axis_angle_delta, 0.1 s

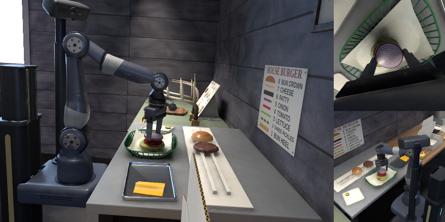R 373 40 68, -5 3 -100, -37 -93 -1, 75. Base. Camera 444 -1068 391, -2 98 -19, 100 3 6

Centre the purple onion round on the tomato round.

position: 0.0 0.4 0.0; rotation: 0.00 -0.10 0.99 9.1; gripper: 7.2
base: 0.0 0.0 0.0
